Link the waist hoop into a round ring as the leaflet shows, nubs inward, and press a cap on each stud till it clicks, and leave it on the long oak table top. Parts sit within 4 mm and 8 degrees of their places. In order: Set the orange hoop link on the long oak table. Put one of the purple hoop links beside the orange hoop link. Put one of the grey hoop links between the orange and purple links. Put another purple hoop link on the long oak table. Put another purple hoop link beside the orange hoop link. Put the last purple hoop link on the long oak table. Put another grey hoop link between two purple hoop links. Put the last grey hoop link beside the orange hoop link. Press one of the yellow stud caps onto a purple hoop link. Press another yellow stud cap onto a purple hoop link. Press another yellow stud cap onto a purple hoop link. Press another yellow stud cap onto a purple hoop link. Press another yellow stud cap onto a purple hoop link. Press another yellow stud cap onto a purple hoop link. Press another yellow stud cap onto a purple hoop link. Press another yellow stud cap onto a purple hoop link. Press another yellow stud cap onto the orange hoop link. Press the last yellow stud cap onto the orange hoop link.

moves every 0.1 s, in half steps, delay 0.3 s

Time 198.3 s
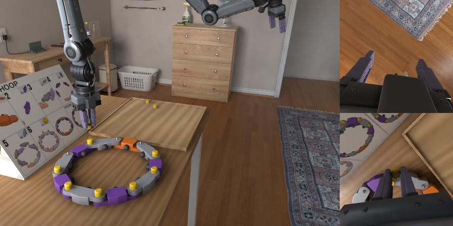C523 R426616488500600501576500564021e416471494 L650540647531594517518511402094e562525680

R477512420499516499500
R485510441500512500500
R488508461499508501500
R493514479
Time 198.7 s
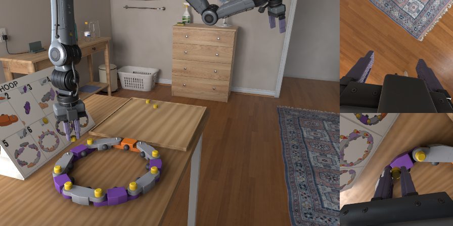C523 R418617463500600500587499549021e419477493 L650540647531594517519511402094e562525680

R499520496500502500500
R501518501
R500512500
R497506500
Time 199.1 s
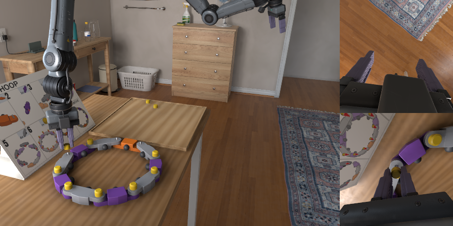C523 R417620458500600500589500546021e421480493 L650540647531594517519511402094e562525680

hold
hold
hold
R501500499
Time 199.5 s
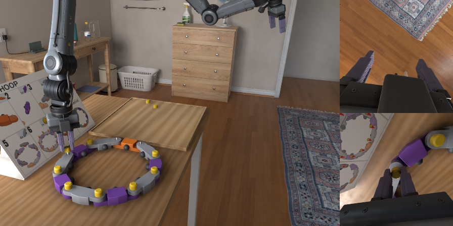C523 R417622458500600500589500546021e422483493 L650540647531594517519511402094e562525680

hold
R503504500
R503508500
R501510501
R500510500
R499512499
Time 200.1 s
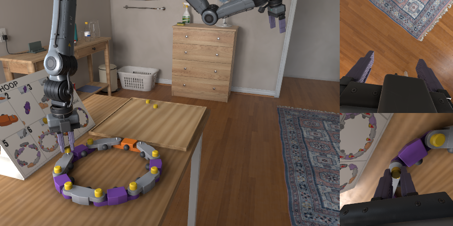C523 R417622458500600500589500546021e422484493 L650540647531594517519511402094e562525680

R500512500
R500512500
R500512500
R501500501
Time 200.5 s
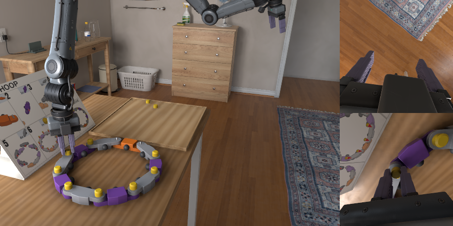C523 R417625458500600500589500546021e423486493 L650540647531594517519511402094e562525680

hold
hold
hold
hold
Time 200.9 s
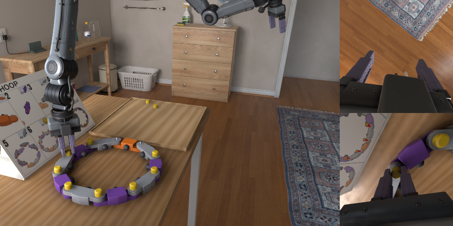C523 R417625458500600500589500546021e423487493 L650541647531594517519511402094e562525680

hold
R497500500
R496500501500500500513
R496500501
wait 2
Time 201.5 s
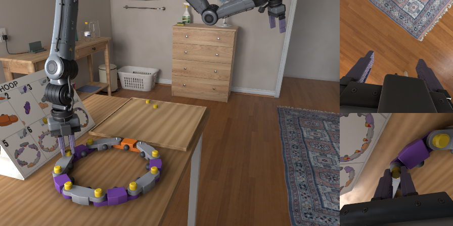C523 R417625458500600500589500546021e423487493 L650540647531594517519511402094e562525680

R501496499
R503480500
R506464503
R512464520
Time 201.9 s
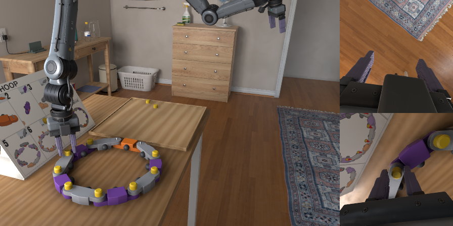C523 R417625458500600500589500546034e423487493 L650540647531594517519511402094e562525680

R521474545500498500500
R531484574500496500500
R538490593500496500500
R544496607500496500500
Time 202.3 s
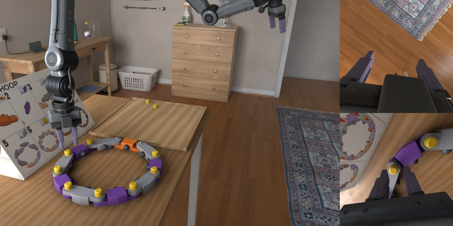C523 R419618463500600500589500546034e419478493 L650540647531594517518511402094e562525680

R546500614501496501500
R547500618503496500500
R549500617501496499500
R549500617500496500500
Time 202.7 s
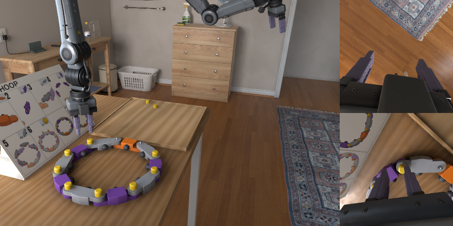C523 R429617486499600500587501549034e417472493 L650540647531594517519511402094e562525680

R549500617500496500500
R547502618500496500500
R547502618500496500500
R549500617501496499500e532552498
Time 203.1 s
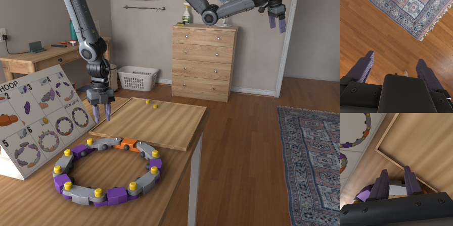C523 R440616512500600500586500552034e418476493 L650540647531594517519511402094e562525680

R549500617501496499500
R551500617500496500500
R547500618501496501500
R549500617500496500500
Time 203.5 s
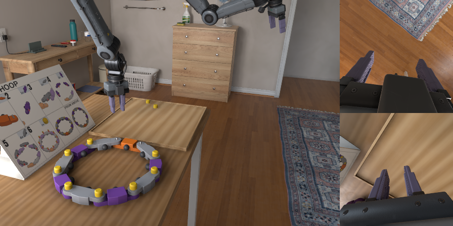C523 R451616538500600500584500554034e425488493 L650540647531594517519511402094e562525680

R547500618500496500500
R547500618500494500500e569598544
R547500615e556600560
R546502605500496500500e520600577
